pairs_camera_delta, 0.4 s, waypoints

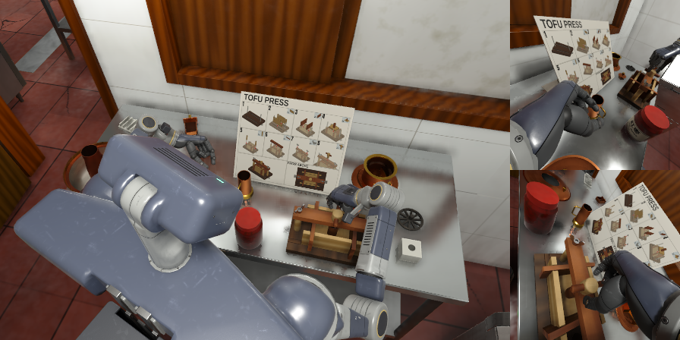R 262 134 1162, 2 62 79, -60 -63 50, 30, tips 14 16 125, 15 77 125, 6 43 74, -10 41 66, -22 39 60. L -158 -23 1258, 50 85 15, -76 52 -39, 5, tips 15 -32 125, 16 -61 125, 6 -44 74, -10 -40 66, -22 -39 60. Base. Camera 1179, -2 -61 -79

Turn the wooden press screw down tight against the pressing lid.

R: position x=+0 y=+10 z=+12 rotation rx=+0.1 ry=+6.2 rz=+8.0 grip=-1 thumb thumb_x=+0 thumb_y=+0 thumb_z=+0 index index_x=+0 index_y=+0 index_z=+0 middle middle_x=+0 middle_y=+0 middle_z=+0 ring ring_x=+0 ring_y=+0 ring_z=+0 little little_x=+0 little_y=+0 little_z=+0 | L: position x=-1 y=-1 z=+1 rotation rx=+0.0 ry=+0.0 rz=+0.0 thumb thumb_x=+0 thumb_y=+0 thumb_z=+0 index index_x=-1 index_y=+0 index_z=+0 middle middle_x=+0 middle_y=+0 middle_z=+0 ring ring_x=+0 ring_y=+0 ring_z=+0 little little_x=+0 little_y=+0 little_z=+0 | base forward=+0 left=+0 turn_left=+0.0
